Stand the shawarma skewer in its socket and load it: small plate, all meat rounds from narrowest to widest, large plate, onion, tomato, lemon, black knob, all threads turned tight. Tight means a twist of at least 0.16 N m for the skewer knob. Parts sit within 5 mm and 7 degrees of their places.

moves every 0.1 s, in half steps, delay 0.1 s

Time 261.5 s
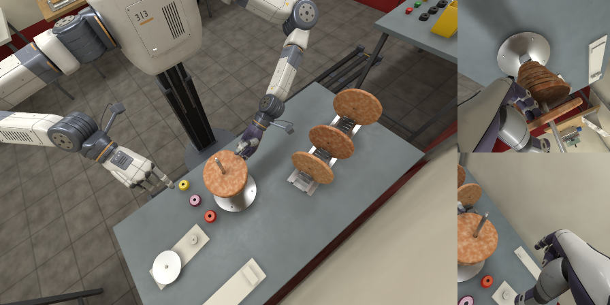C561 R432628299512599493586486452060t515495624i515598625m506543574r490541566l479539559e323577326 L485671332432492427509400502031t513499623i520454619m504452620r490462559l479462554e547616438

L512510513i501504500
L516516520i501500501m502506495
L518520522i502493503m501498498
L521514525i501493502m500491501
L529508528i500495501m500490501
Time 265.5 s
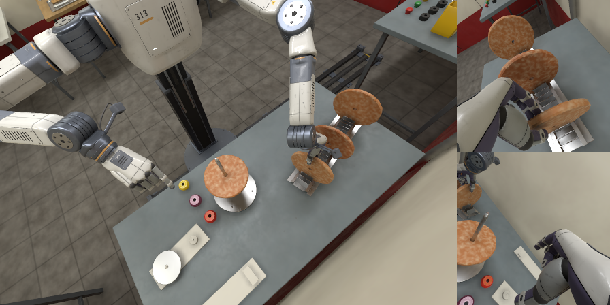C561 R432628299512599493586486452060t515495624i515598625m506543574r490541566l479539559e323576326 L556687337502598481434487426019t515486625i520452622m504452620r490462559l479462554e535592397

L500500500
hold
hold
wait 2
L502498500
hold
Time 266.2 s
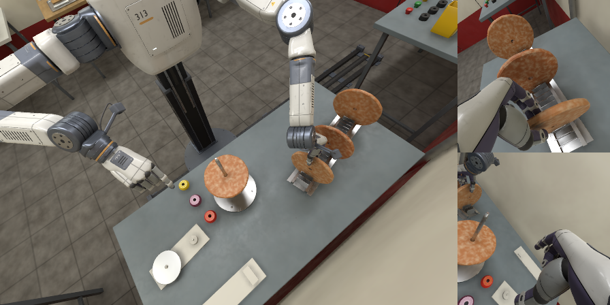C561 R432628299512599493586486452060t515495624i515598625m506543574r490541566l479539559e323576326 L556687337502598481434487426019t515486625i520452622m504452620r490462559l479462554e534593397

hold
hold
Lt500479500i500506496m501511491
Lt499479501i500508495
Lt499479500i499507495m501509492
Lt498475497i499510493m500512489
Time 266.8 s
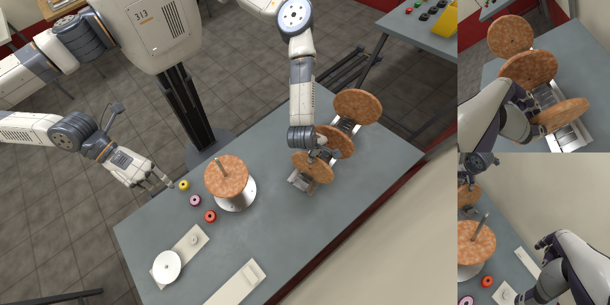C561 R432628299512599493586486452060t515495624i515598625m506543574r490541566l479539559e323576326 L556687337502598481434487426009t515479627i521455620m505455617r490462559l479462554e535593397

Lt498467493i498513491
Lt499460488i500515490
Lt498458487m500514488
Lt498458486
Lt498457485
hold
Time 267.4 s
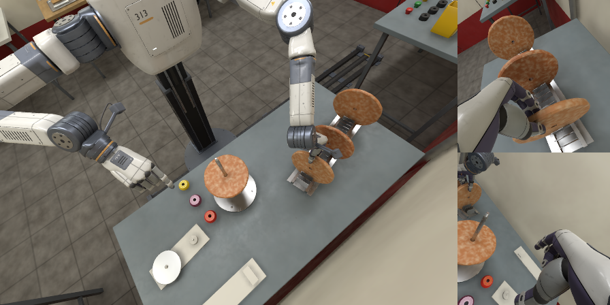C561 R432628299512599493586486452060t515495624i515598625m506543574r490541566l479539559e323576326 L556687337502598481434487426008t513476627i521453620m505453618r490462559l479462554e535593397

hold
L498484502
L496464501e513466507
L498438502e518446510
L495422503e523440519
L495398505e526430524
L495380503
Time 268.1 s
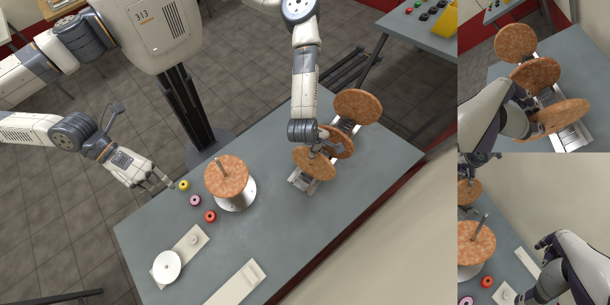C561 R433628299512599493586486452060t515495624i515598625m506543574r490541566l479539559e323576326 L556677338502598481434487426008t512475627i521453620m505452618r490462559l479462554e538584398

L500368502
L500366502
L500364502500500502500
L494368501495500505500
L470382498482500519500
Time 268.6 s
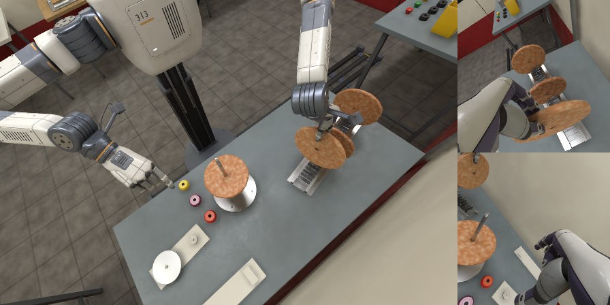C561 R432628299512599493586486452060t515495624i515598625m506543574r490541566l479539559e323577326 L555644338502598481434487426008t512475627i521453620m505452618r490462559l479462554e542565405

L440402494466502534500
L416424493459502542500
L403446494458502544500
L395466493458504544500e528508561
L393482492458506544500e527522557
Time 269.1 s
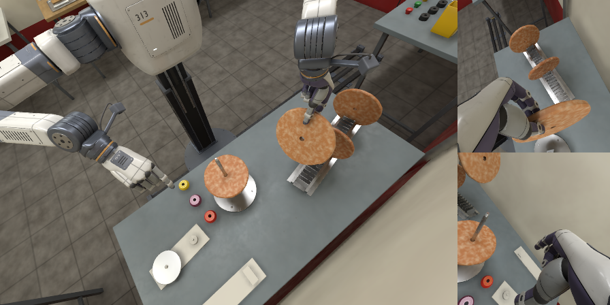C561 R432628299513599493586486452060t515495624i515598625m506543574r490541566l479539559e323577326 L538621336475586456442451435008t512475627i521453620m505452618r490462559l479462554e549556421

L393498496458506544500e527536557
L398512499458506546500e527552557
L402526500456506546500
L408538501456508544500
L408554501454508544500
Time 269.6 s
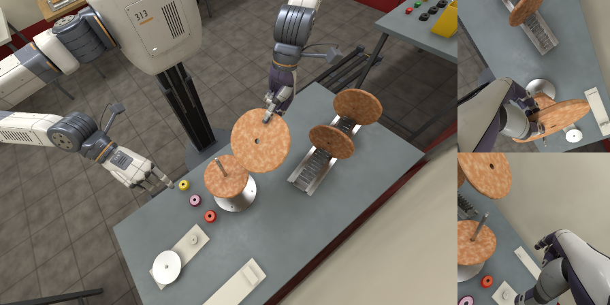C561 R432628299513599493586486452060t515495624i515598625m506543574r490541566l479539559e323576326 L510619334446550433466414463008t512475627i521453620m505452618r490462559l479462554e555565434

L413564498454506544500
L416576493456506544500
L425578487459506541500
L439568479467504530500
L456548477478500520500e482568480
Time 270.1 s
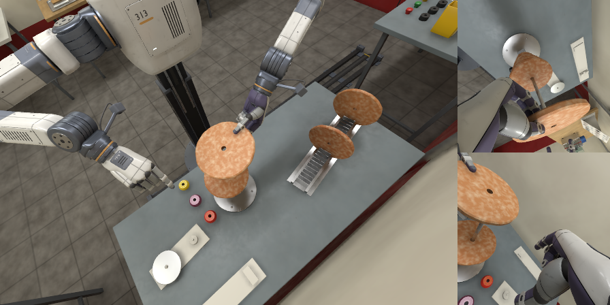C561 R432628299512599493586486452060t515495624i515598625m506543574r490541566l479539559e323576326 L488634333432501427500400499008t512475627i521453620m505452618r490462559l479462554e556590439

L473526482487500512500e489538485
hold
L498500500
hold
L500500502498500502500
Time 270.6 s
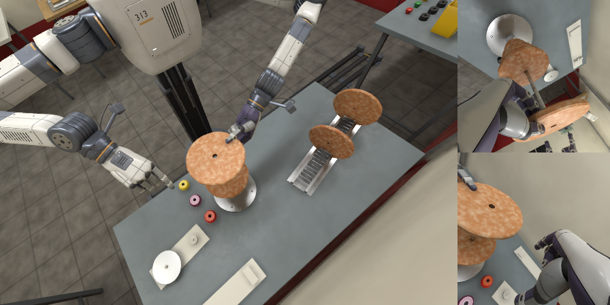C561 R432628299512599493586486452060t515495624i515598625m506543574r490541566l479539559e323576326 L482640329432487428509401509008t512475627i521453620m505452618r490462559l479462554e554599436

hold
hold
hold
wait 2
L496498501
hold
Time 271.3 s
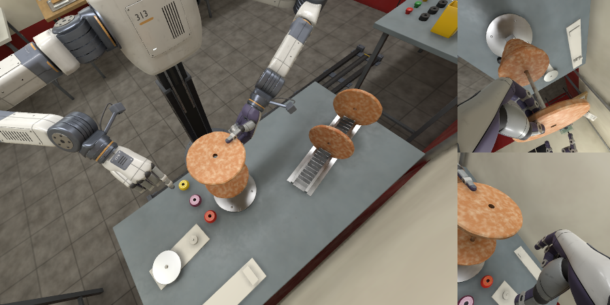C561 R432628299512599493586486452060t515495624i515598625m506543574r490541566l479539559e323577326 L482640329432487428509401509008t512475627i521453620m505452618r490462559l479462554e554599437

hold
hold
hold
L500498502500500500500
L500496502503500496500
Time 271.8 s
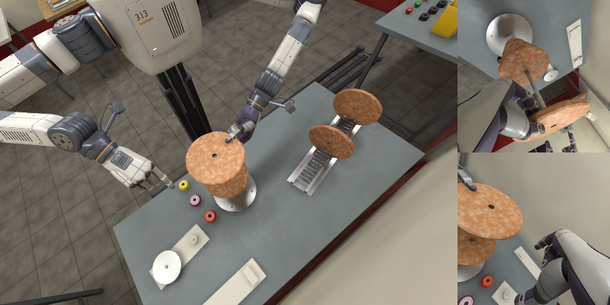C561 R432628299512599493586486452060t515495624i515598625m506543574r490541566l479539559e323577326 L482640330432487428509401509008t512475627i521453620m505452618r490462559l479462554e554599436

L500494502505500495500
L500494502507500495500
L500498502507500497500
L500498502505500497500
L500502502
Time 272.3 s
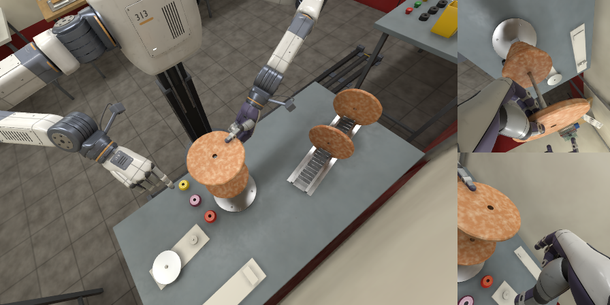C561 R432628299512599493586486452060t515495624i515598625m506543574r490541566l479539559e323576326 L482640330432494427505400503008t512475627i521453620m505452618r490462559l479462554e554595435

L500508502
L500512502
L500512500
L500510500
L500510502
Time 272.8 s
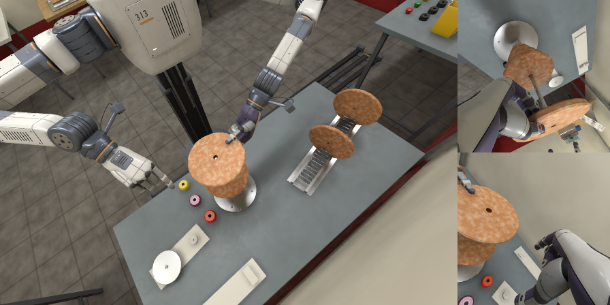C561 R432628299512599493586486452060t515495624i515598625m506543574r490541566l479539559e323576326 L482642330432495427504400503008t512475627i521453620m505452618r490462559l479462554e554595434

L500510502
L500510502
L500510500
L500508500
hold
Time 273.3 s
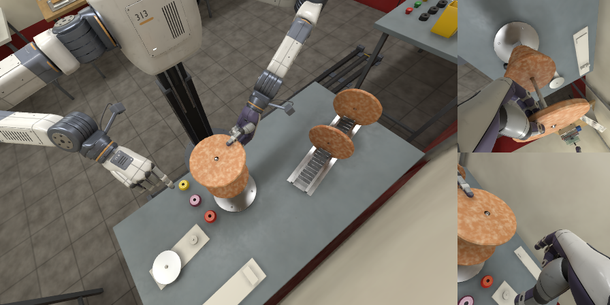C561 R432628299512599493586486452060t515495624i515598625m506543574r490541566l479539559e323576326 L482645330432495427504400503008t512475627i521453620m505452618r490462559l479462554e554597434

hold
hold
L503508505
L508518510
L514524513
L514524511
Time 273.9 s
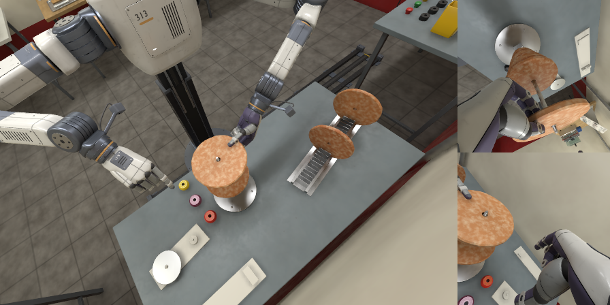C561 R432628299513599493586486452060t515495624i515598625m506543574r490541566l479539559e323577326 L484648331431495427504400503008t512475627i521453620m505452618r490462559l479462554e553599435

L511528508
L507538507
L502550502
L500560502
L500556500
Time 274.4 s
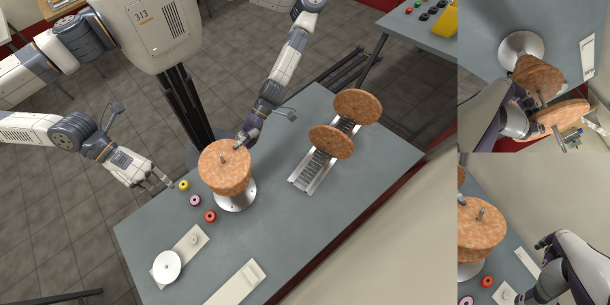C561 R432628299512599493586486452060t515495624i515598625m506543574r490541566l479539559e323576326 L486658333431495427504400503008t512475627i521453620m505452618r490462559l479462554e552605438

L500540500
L498518500
L498506502
hold
hold
Lt502517498i500499502m499501503
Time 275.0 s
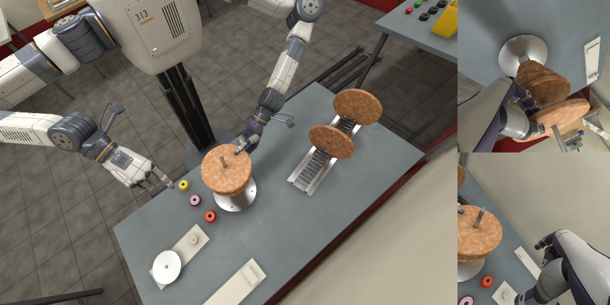C561 R432628299512599493586486452060t515495624i515598625m506543574r490541566l479539559e323576326 L486666333432495427504400503008t512475627i521453620m505452618r490462559l479462554e550611438

Lt505522497i499501501m499502503
Lt509524497i499502501m499503502
L500500502502500500500t506514497i499502500m499501502
Lt498506499i500502500m500500501
Lt494502500i501501499m501498499
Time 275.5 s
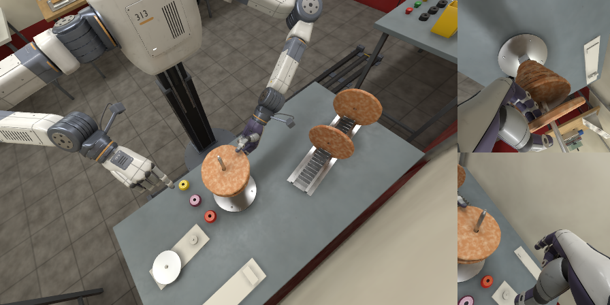C561 R432628299512599493586486452060t515495624i515598625m506543574r490541566l479539559e323576326 L486666333432495427504400503029t520498624i520453622m504453621r490462559l479462554e550611438

Lt494501500i502500498m501496498
L500500500i503496500m502497498
Li502496500m501500499
Li500498499m500502500
Li498502498m499504500
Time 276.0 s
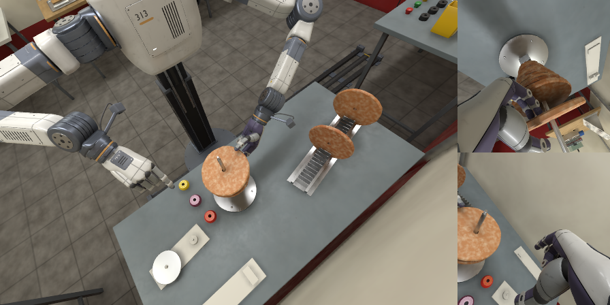C561 R432628299512599493586486452060t515495624i515598625m506543574r490541566l479539559e323577326 L486666333432496427504400502035t513500624i523450622m505450620r490462559l479462554e550611438

Li498503499m499505499
Li499503500m499506498
Li499503501m500506497
L500500502i499505500m501505496
L507506507i499505499m502505495
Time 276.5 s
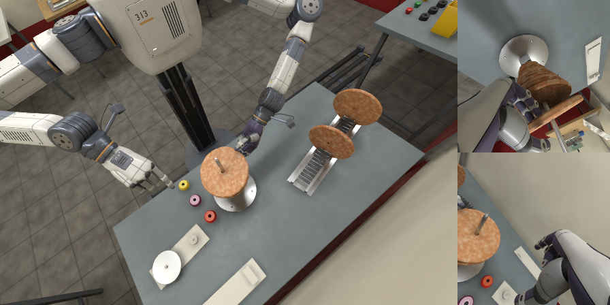C561 R432628299512599493586486452060t515495624i515598625m506543574r490541566l479539559e323577326 L486666333432496427504400502032t513500624i521452621m503452621r490462559l479462554e550611438

L513514515i500504499m502503495
L517518518i500502499m501500498
L518518520i501499499m501496502
L523514525i502495500m500496504
L528504530500500498500t500499500i502494500
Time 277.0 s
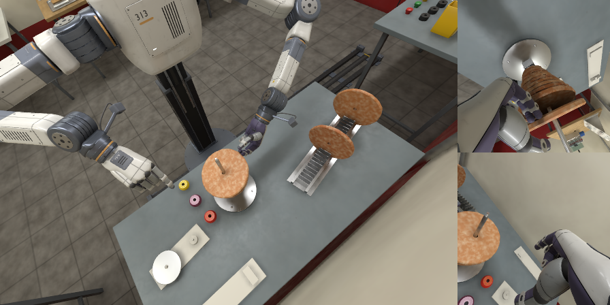C561 R432628299513599493586486452060t515495624i515598625m506543574r490541566l479539559e323576326 L489669336432496427504400502030t513500624i520454621m505455617r490462559l479462554e549614443

L544494546508500491500t501493501i500498501
L562482556515500485500t502490501e530432541
L590478557528500473500t502490501i499503500e534410534
L609480553538500463500t501492500
L621482546544500456500
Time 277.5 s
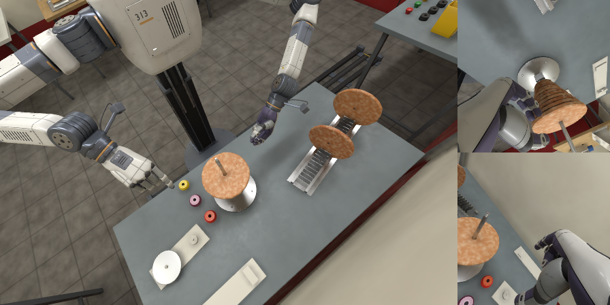C561 R432628299513599493586486452060t515495624i515598625m506543574r490541566l479539559e323577326 L503668348432511428493401492024t514491625i521452621m505452620r490462559l479462554e554603452

L623484538546500456500
L629484529546498456500
L628486524546498456500t500499500e506448469
L629488519546498456500
L628490514547498459500
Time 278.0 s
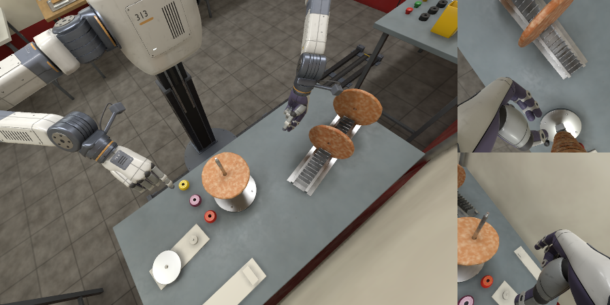C561 R432628299513599493586486452060t515495624i515598625m506543574r490541566l479539559e323577326 L536666358447561441458420456019t515486624i521453621m505452620r490462559l479462554e558586452

L629492510547498459500
L629494508547496459500
L622504505547496459500
L606514502545496462500
L576528497537498471500
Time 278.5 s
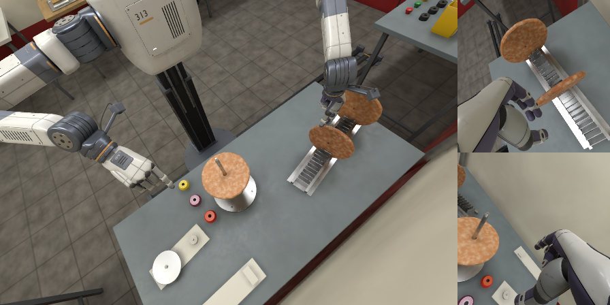C561 R432628299512599493586486452060t515495624i515598625m506543574r490541566l479539559e323576326 L569665362476593472438463431018t515486624i521453621m505452620r490462559l479462554e556580434

L544538497524498481500
L519530498513500488500
hold
hold
hold
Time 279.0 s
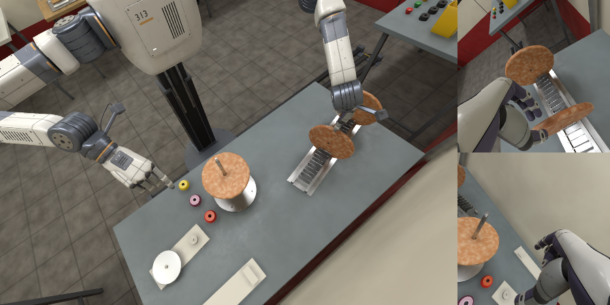C561 R432628299512599493586486452060t515495624i515598625m506543574r490541566l479539559e323576326 L581672363491599490435487425018t515486624i521453621m505452620r490462559l479462554e551584421

hold
hold
hold
L502502498
hold
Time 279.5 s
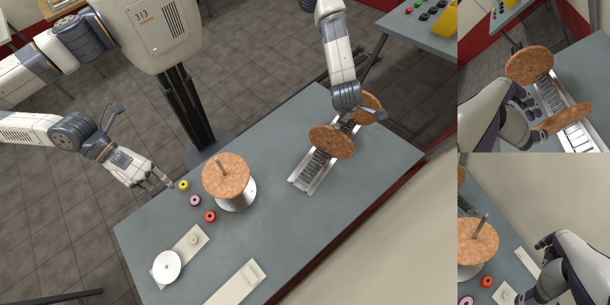C561 R432628299512599493586486452060t515495624i515598625m506543574r490541566l479539559e323576326 L581672363491599490435487425018t515486624i521453621m505452620r490462559l479462554e551584421

hold
hold
L498516498
L498534498
L498542500
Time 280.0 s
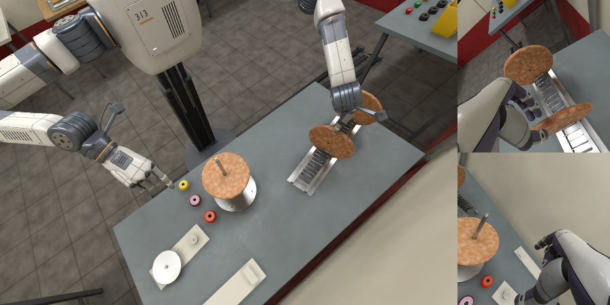C561 R432628299512599493586486452060t515495624i515598625m506543574r490541566l479539559e323576326 L581674362491599490435487425018t515486624i521453621m505452620r490462559l479462554e551585420

L500540500
L500540500
L500536500
L500524500
hold
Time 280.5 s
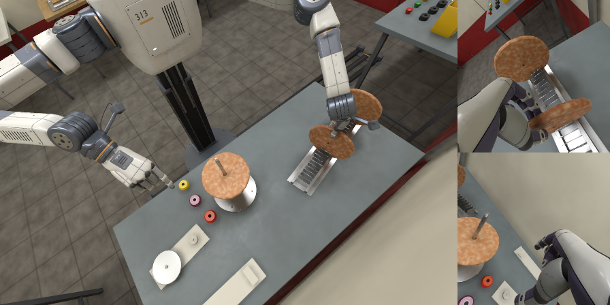C561 R432628299512599493586486452060t515495624i515598625m506543574r490541566l479539559e323576326 L581684362491599490435487425018t515486624i521453621m505452620r490462559l479462554e549592417

hold
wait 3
L500498502
hold
hold
hold
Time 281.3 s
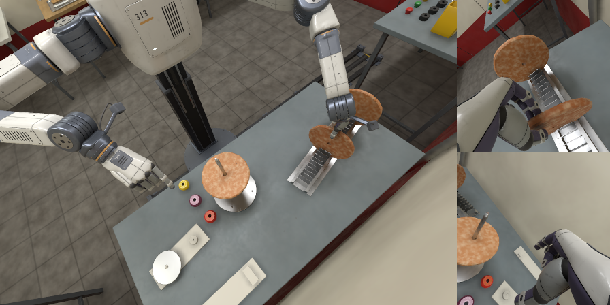C561 R432628299512599493586486452060t515495624i515598625m506543574r490541566l479539559e323576326 L581684363491599490435487425018t515486624i521453621m505452620r490462559l479462554e549592417

Lt500487500i499505496m500507493
Lt499479501i499507495m500510491
Lt500479500i500508494m500509491
Lt498480499i499510492m501511489
Lt497473496m501513487
Lt497468493
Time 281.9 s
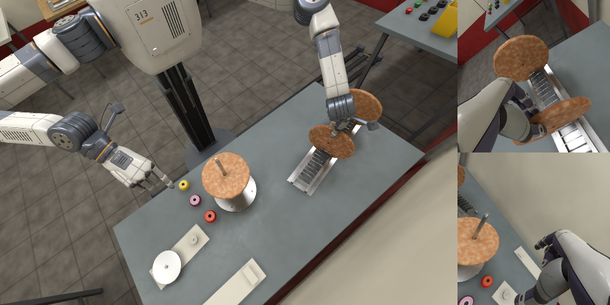C561 R432628299512599493586486452060t515495624i515598625m506543574r490541566l479539559e323576326 L581684363491599490435487425009t514479627i519455618m505455616r490462559l479462554e549592417

Lt498461489
Lt498458487
hold
L500502500
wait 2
L500482500
L500460500
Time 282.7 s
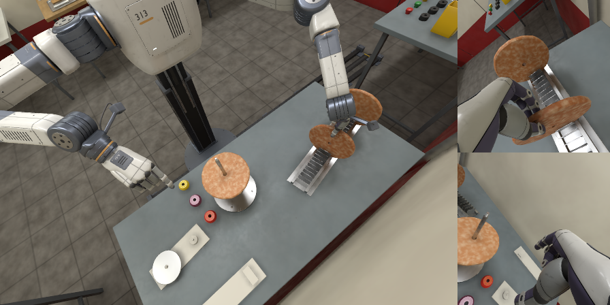C561 R432628299512599493586486452060t515495624i515598625m506543574r490541566l479539559e323576326 L581684363492599490435487425008t513476627i521454619m505453616r490462559l479462554e549592417

L500430498e515452517
L498410500e516444520
L500386500e517434528
L500368500e514430530
L500358500e510426531
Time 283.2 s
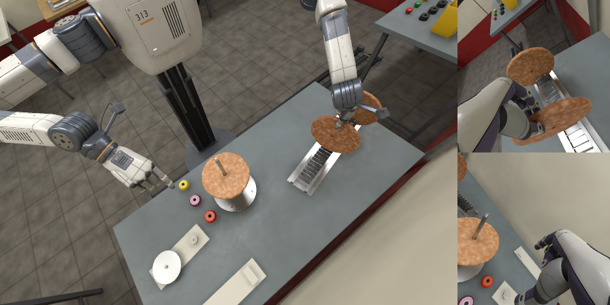C561 R432628299512599493586486452060t515495624i515598625m506543574r490541566l479539559e323577326 L581667362492599490435487425008t512476627i522453619m505452616r490462559l479462554e552581422

L500356500e505428526
L494362499494500507500e504438529
L481372494485500513500e504446538
L442410482470502525500e509466547
L406450470460502535500
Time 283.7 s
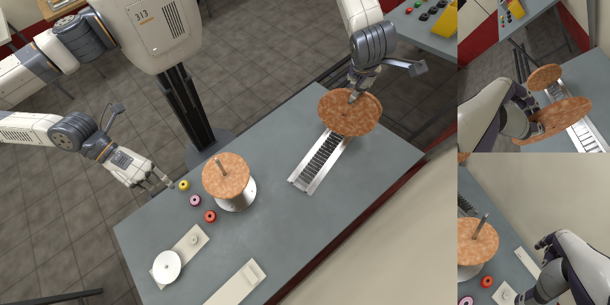C561 R432628299512599493586486452060t515495624i515598625m506543574r490541566l479539559e323576326 L580631362487598485436481426008t512476627i522453619m505452616r490462559l479462554e554564430

L383480463455502542500
L379498463453502541500
L375508464453502541500
L370514467455502542500
L365518470452502543500e507542544
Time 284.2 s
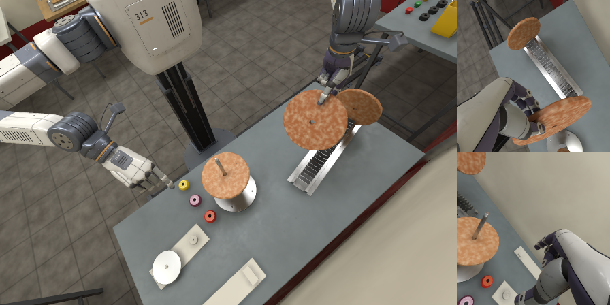C561 R432628299512599493586486452060t515495624i515598625m506543574r490541566l479539559e323576326 L550625352458577452448436443008t513475627i522453619m505452616r490462559l479462554e557567443

L367522472452502543500e506546542
L366524474452502545500e501554535
L367528472452502545500e501560525
L367532470452500545500e498566510
L370536465452500543500
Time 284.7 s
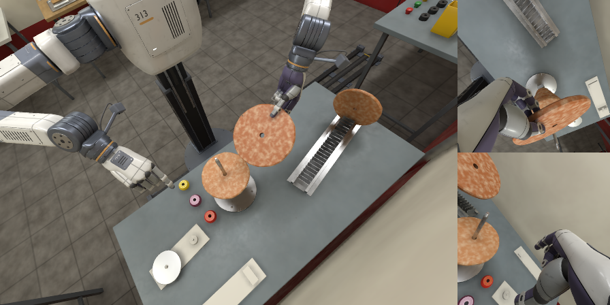C561 R432628299512599493586486452060t515495624i515598625m506543574r490541566l479539559e323577326 L515629344436532431478405476008t513475627i522453619m505452616r490462559l479462554e558579451

L376542456457502540500
L392544451464502533500
L420540453477500522500
L445532462487500512500
L474516478
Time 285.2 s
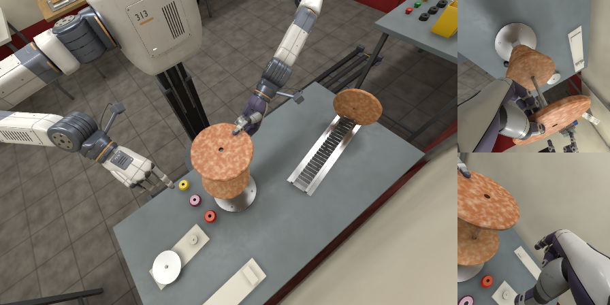C561 R432628299512599493586486452060t515495624i515598625m506543574r490541566l479539559e323577326 L486637333432490428507401507008t513475627i522453619m505452616r490462559l479462554e555598442

L489506494
hold
hold
hold
L500498500498500500500
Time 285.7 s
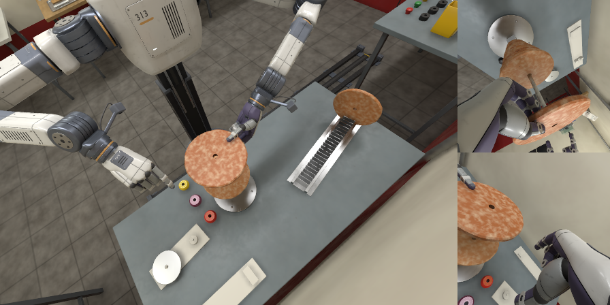C561 R432628299512599493587486452060t515495624i515598625m506543574r490541566l479539559e323577326 L483640331432487428509401509008t513475627i522453619m505452616r490462559l479462554e554600438

L500496502498500498500
L500496502499500494500
L500496502499500494500e504476491
L500496502499500494500e504476491
L500498502499500494500e502484492
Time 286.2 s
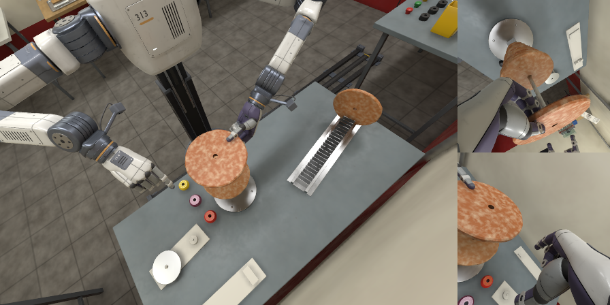C561 R432628299512599493586486452060t515495624i515598625m506543574r490541566l479539559e323576326 L483639331431490428505400509008t513475627i522453619m505452616r490462559l479462554e554597437

L498502502501500496500e501494496
L498506502e498502498
L500510502e498508500
L500510500498500500500e498508500
L500510500e498508500
